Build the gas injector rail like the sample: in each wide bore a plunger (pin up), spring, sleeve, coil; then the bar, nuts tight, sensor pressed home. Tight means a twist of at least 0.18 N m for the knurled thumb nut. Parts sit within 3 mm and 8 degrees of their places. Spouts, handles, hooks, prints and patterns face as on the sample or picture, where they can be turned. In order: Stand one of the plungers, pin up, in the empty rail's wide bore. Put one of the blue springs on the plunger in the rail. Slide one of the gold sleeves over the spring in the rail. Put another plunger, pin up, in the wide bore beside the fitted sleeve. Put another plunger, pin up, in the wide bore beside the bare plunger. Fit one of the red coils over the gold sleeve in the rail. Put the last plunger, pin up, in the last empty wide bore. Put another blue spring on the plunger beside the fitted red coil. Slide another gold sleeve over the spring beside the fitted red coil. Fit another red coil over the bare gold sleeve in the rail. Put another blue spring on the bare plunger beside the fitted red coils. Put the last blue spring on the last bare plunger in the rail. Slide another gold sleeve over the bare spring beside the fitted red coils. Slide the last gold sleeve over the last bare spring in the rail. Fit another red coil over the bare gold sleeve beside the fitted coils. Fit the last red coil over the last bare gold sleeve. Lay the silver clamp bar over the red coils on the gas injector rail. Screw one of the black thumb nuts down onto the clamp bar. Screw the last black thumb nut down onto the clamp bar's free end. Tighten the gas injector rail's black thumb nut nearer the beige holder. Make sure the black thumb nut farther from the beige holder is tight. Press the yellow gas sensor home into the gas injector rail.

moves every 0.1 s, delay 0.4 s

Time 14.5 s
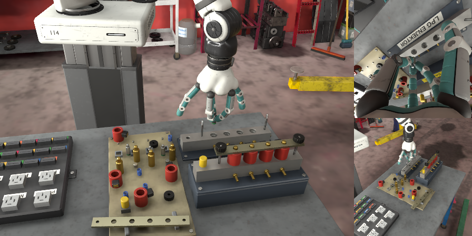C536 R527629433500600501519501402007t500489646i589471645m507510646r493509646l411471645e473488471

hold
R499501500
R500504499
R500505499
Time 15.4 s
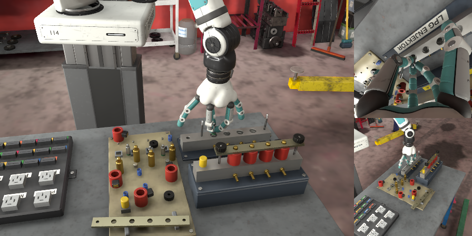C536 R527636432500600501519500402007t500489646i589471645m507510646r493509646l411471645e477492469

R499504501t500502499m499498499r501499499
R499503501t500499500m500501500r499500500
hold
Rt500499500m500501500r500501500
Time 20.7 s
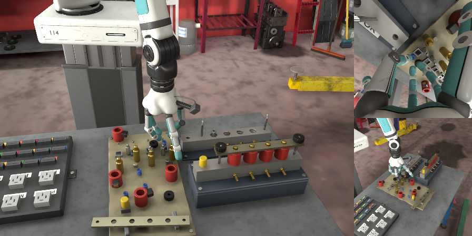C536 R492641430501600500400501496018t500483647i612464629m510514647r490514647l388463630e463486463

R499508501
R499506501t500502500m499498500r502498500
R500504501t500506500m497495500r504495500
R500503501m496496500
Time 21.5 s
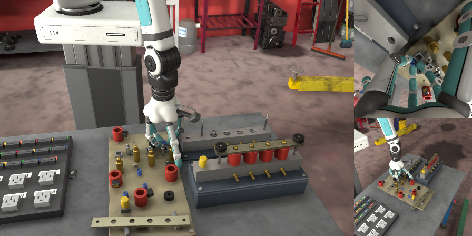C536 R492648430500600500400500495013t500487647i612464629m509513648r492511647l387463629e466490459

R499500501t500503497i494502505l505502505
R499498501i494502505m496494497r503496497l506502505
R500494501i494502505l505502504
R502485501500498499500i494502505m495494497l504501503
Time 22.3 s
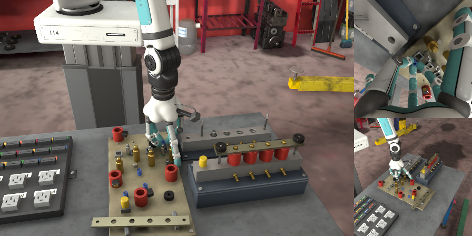C536 R492646430500600500400500495008t500490646i605466635m508512648r493509646l394466635e466490460

R538458503501455500500
R540463503501452500500t500504498r503498498l501500501
R540471503500452500500i498501501m496495497l502501502
R539484502500454500500i498501502l503501502
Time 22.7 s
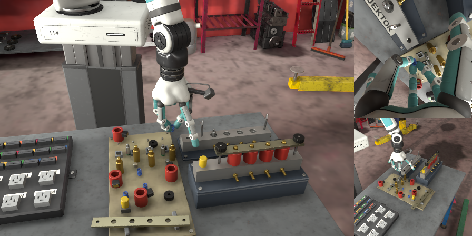C536 R500631431500600499406500465008t500489646i600467639m508512647r494509647l399467638e462482468

R535497502500459500500l502501501
R525513502500470500500
R515524502500481500500i498500501r502498499l501500500
R505529501500491499500i499500500
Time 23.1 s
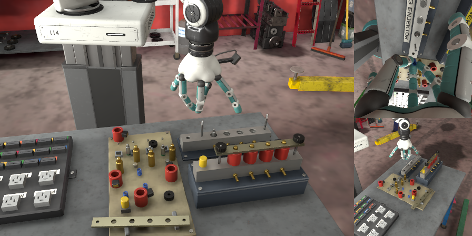C536 R517617432500600500451499413008t500489646i600468639m508511647r494509646l400467639e463479475

R501527500500497499500t500503499i500500499m496496498r502499499l499500500
R499519500i502500498l498499499
R499510501i503499498l498499499
Rl498499499
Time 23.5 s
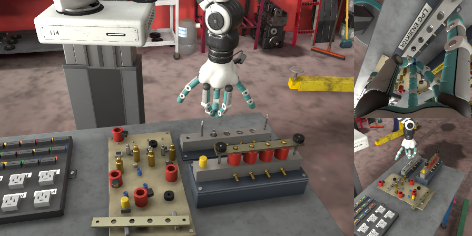C536 R527624432499600500489500401008t500489646i598468641m508511647r494509647l402468640e471485473

hold
hold
R497501502500500494500i501500500l499500499
R495503502500500489500
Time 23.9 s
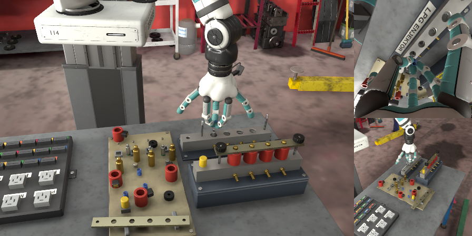C536 R527631432500600500490500400008t500489647i599468639m508512648r494509647l401468640e475489470

R495503501500500492500
R498503500t500502498m497497497r502499499
R499506501t500501500m499499500r501500500l501500500
R499507501t500499500m500501500r500501500l501500501
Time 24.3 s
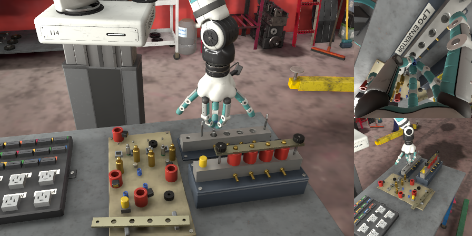C536 R527632432503600500490500400008t500489647i601467638m508512648r494509647l399467639e474489470

Rm500501500
Rt500499500m500501500r499501500
Rt500499500m501501500r499501500
Rt500497500m502502500r498503500
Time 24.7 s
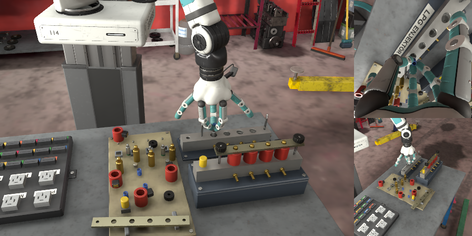C536 R526634433510600500490501400009t500488647i602467638m508512648r493509647l399467638e473489469

Rt500495500i504499497m503503499r497504500l496499497
Ri507498494m501501499l492498494
Ri508497493l491497493
R499498501i507498494l493498494
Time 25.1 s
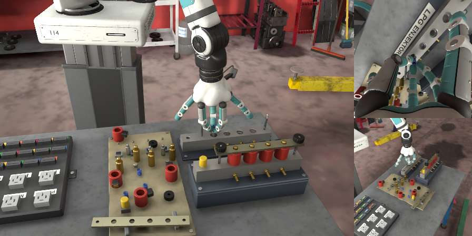C536 R526635432510600500490501400012t500487647i602467638m509513648r493510647l399467639e473489469

R499495501i505498496l496499496
R499487501t500498500m501501500r498502500l497499497
R499476501l496499496
R497470500r499502500l496499496
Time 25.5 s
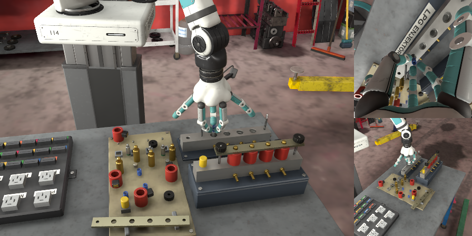C536 R526635432510600500490501400019t500482647i608465633m510515647r490514647l391465633e473489469

R494470499500499500500
R484476496500498501500l498499497
R470486491500496501500
R456495487500494502500l498499498
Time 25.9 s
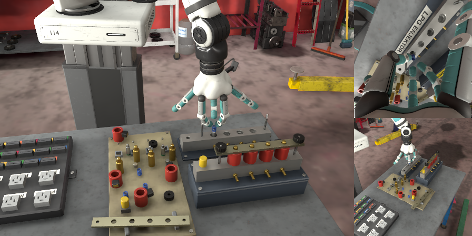C536 R526628433510599500490501400023t500481647i613463629m511516647r489515647l390464632e471486471

R448498483499493503500l498499498
R443500482499492503500
R442502482500492504500l496499496
R443509482500493504500
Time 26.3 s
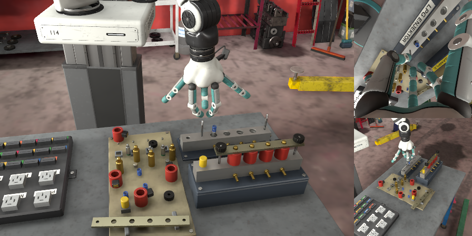C536 R520620430509600500493501400023t500481647i612463630m511516647r489516647l391465633e463480473

R444519483499493504500
R451527486499493503500
R464530490499495502500
R478526494499497502500
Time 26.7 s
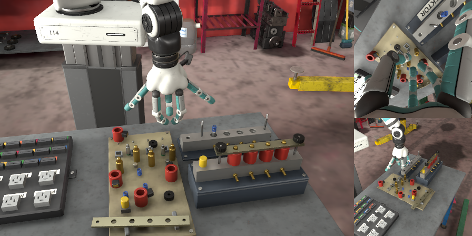C536 R493621421505600501506501400023t500481647i612463630m511516647r489516647l391465633e454477470

R490516498
R497507500
hold
hold
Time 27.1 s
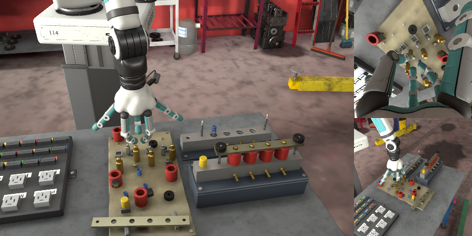C536 R475632415501600500515500401023t500481647i612463630m511516647r489516647l391465633e450481461

hold
R499505501
R499510501
R499512501
R499510501
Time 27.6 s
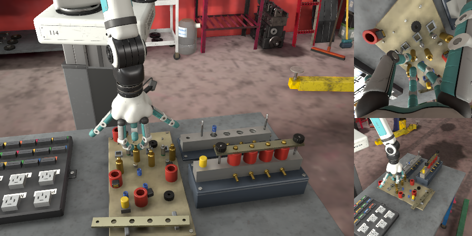C536 R474635415501600500515500401023t500481647i612463630m511516647r489516647l391465633e450483458

R499509501
R499507501500500500500t500503500m499498500r501498500
R499504501t500506500m497495500r503495500
R499503501t500506500
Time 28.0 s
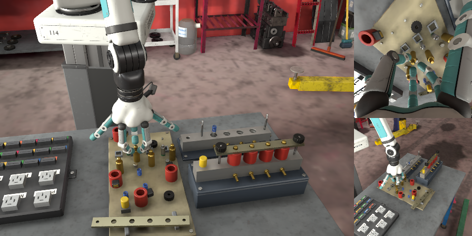C536 R474639415500600500515500401023t500481647i612463630m511516647r489516647l391465633e452485456

Rt500506499m496495499r503495499
Rt500502499m498498499r501499499
Rt500505497m497496497r503497498l497499497
Rt500508495i497501503m495493495r505494496l500499500
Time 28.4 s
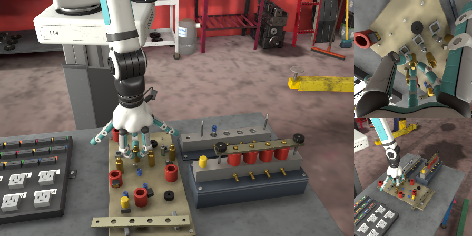C536 R474643415500600500515500401019t500483647i612463630m510514647r489514647l391465633e453488453

Rt500510494i493502506m495492495r506493495l504501503
R499496501i493503506l506502504
R499491501t500509495i493502505l506502505
R500481501i494502505m494493495l506502504
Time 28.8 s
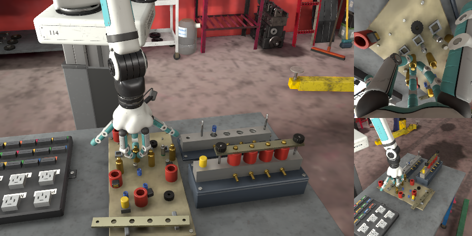C536 R474643415500600500515500401015t500485648i612463630m509513648r490513647l391465633e453488453

R502471502i494502504l506502504
R511462505i494502504l505502503
R521457508l506502503
R536457513i495502503r505493496l506502503
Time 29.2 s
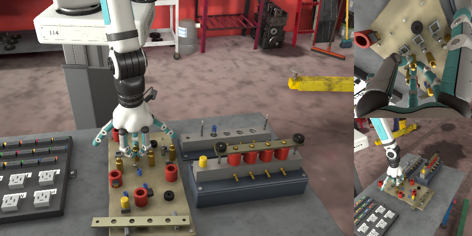C536 R474642415500600500515500401013t500486647i605466636m509512647r491512647l396466637e453487454

R548460516500499500500i495502503l506502503
R556470518l505502503
R557481519
R557491519501499500500i498501501
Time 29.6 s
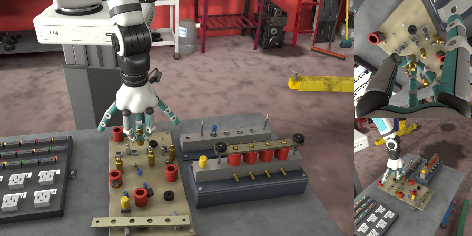C536 R479627416500600500515500401013t500486647i598468641m509512647r491512647l403469641e450479464

R556497519
R551504517
R543511514500499499500i498500501
R527519510
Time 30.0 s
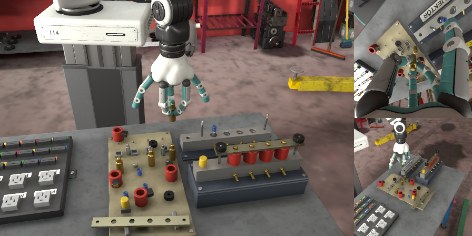C536 R498615423500600499516499401013t500486647i594470643m509512647r491512647l409471644e455476474

R513524506
R504519502
R500511501
R499504501
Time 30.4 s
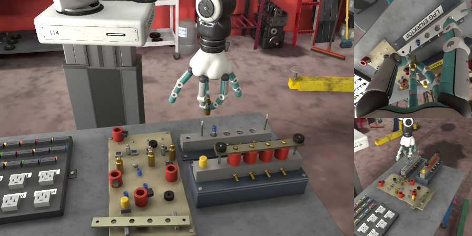C536 R523616431499600500517500402013t500486647i592470644m509512647r491512647l411471645e466481475

hold
hold
hold
R499501500
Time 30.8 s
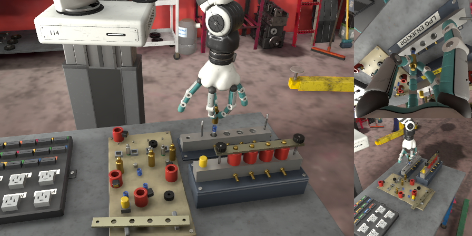C536 R527624432500600500518500402013t500486647i591470645m509512647r491512647l411471645e472485473

R499503500
R499504500
R499504501
R498506501
R498508501
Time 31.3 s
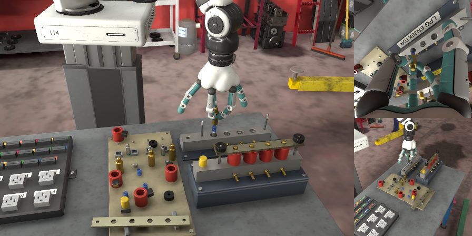C536 R527625432500600500518500402013t500486647i591470645m509512647r491512647l411471645e472486473

R499509501
R500508501
R499507501
R499507501
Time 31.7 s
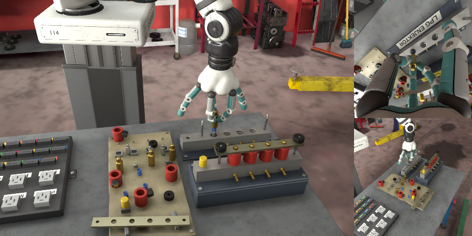C536 R527627432500600500518500402013t500486647i591470645m509512647r491512647l411471645e473487472

R499507500
R499506500
R499504501
R499504501t500506497m496495497r504494496
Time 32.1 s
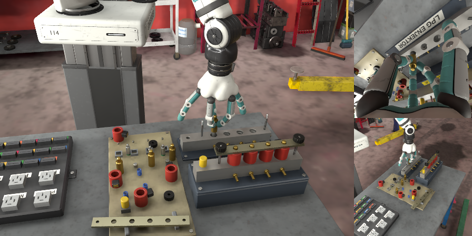C536 R527631432500600500518500402013t500486647i591470645m509512647r491512647l411471645e475489470

R499503501t500502499m499498499r501498499
R499502501t500499500m500501500r500501500
Rm500501500r500501500
Rm500501500r500501500
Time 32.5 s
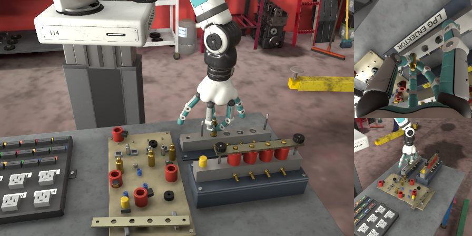C536 R527634432500600500518500402013t500486647i591470645m509512647r491512647l411471645e476491469

Rt500499500m501501500r499501500
Rt500497499m502502499r498503499
Rt500495499i507498496m502503499l492497496
Rt500496500i513496492l487496492
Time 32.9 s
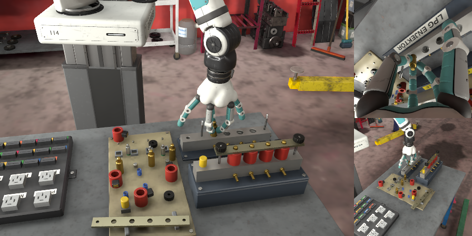C536 R527636432500600500518500402016t500484647i591470645m509513647r490513647l411471645e477492469

Ri513496492l487496492
Ri512496491l488496492
Ri510497492l489496491
R499497501i508498493l492497493
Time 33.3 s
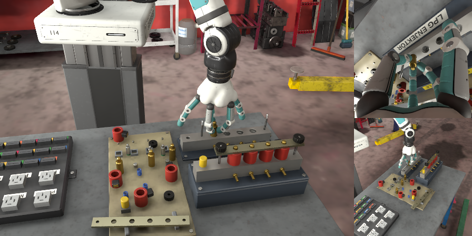C536 R527636432500600500518500402021t500482646i592470644m511515646r489515646l409470645e477492469

R499492501t500502500i505498495m500499500r501499500l494498495
R499481501t500501500r500501500
R497471500500498500500t500504498i499500500m498497499r502498499l501500501
R489464498500490500500t500502500i501500500m499499500r500499500l501500500
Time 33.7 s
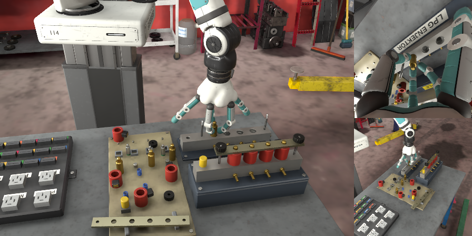C536 R527635432500600500518500402025t500479647i608465634m512517646r488516646l393465634e477492469

R478464495500481500500t500500501m500501500r499500500l499500499
R467472491500471500500t500502499i500500501m499498499r501498499l499500499
R458482489500463500500t500501500i500500501m500499501r500500501l497499497
R455496488500459500500m500500501r500501501
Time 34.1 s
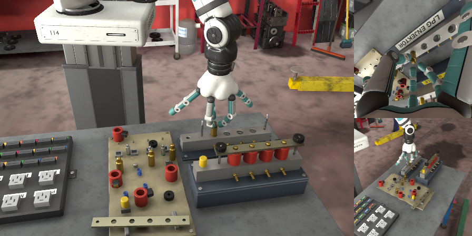C536 R527628432500600500519500402023t500481646i612463630m511516646r489516646l388464630e473488471

R455508488500458501500t500503499i499500500m499499499r501499499l498499498
R455517488499458501500t500500501i501500499m499499500r501499500l497499497
R455526488499458500500t500501499m499498499r501499499l498499498
R455533489500459500500t500504498i498501502m497496498r502497499l500500499
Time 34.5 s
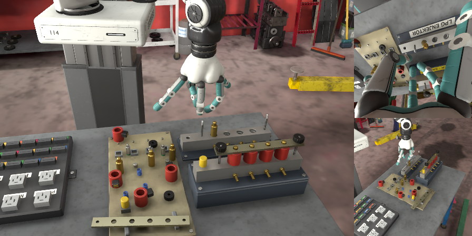C536 R514617428501600500556500417019t500483646i612464630m511514646r489515646l390464632e462479474

R462534491500465501500t500499500i501500500m500500501r501499500l497499497
R472531493499474501500m501501501r500500501
R484522497499485500500l497499498
R493511500499494500500l497499497
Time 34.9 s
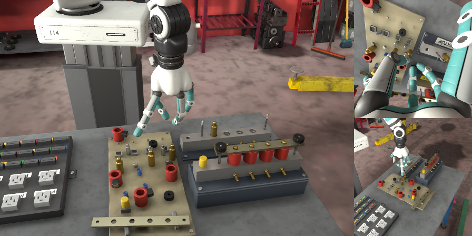C536 R498622423501600500591499458018t500484646i612464629m510514646r489514646l389464631e456479469

R498503501l499500499
Rl499500499
hold
hold
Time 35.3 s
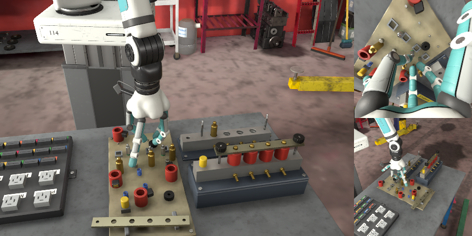C536 R483637419501600501600499504017t500484646i613464629m510513646r490514646l389464631e456484459

R499504501
R499510501
R500512501
R500510501
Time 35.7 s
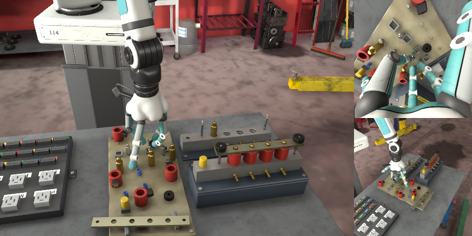C536 R483638419500600500600500505018t500483646i613464629m510513647r490514646l388463629e456485459

R499507501500500500500
R499506501t500501500m499499500r501499500
R499504501t500504500m497496500r503496500
R499503501
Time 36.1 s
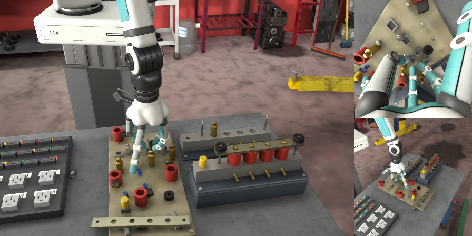C536 R483641419500600500600500505018t500483646i613464629m510513647r490514646l387463629e458487457

Rt500504500m497496500r503496500
Rt500504500m497496500r503496500
Rt500501500m499499499r501499499
Rt500503497i498500502m497497497r502497497l501500501
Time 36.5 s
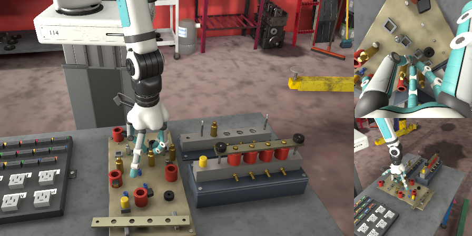C536 R483645419500600500600500505013t500486646i613464629m509512647r491512647l387463629e459489455

Rt500507495i495501505m496494495r504495495l506502505
R499497501t500508495i494502505m495493495r505494496
R499493501i494502505m495494496l506502505
R500483501i494502505l506502505
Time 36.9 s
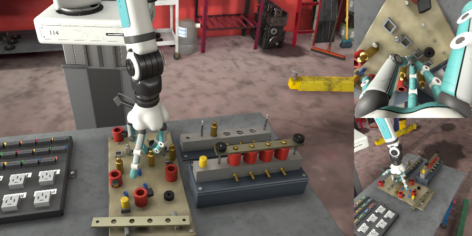C536 R483645419500600500600500505009t500487647i613464629m507510647r493510647l387463629e459490455

R501474501500501500500i494502505l506502505
R508465503500506500500i494502505l506502504
R516460506500513500500i494502504l506502504
R531458510500523500500i497501502l506502504
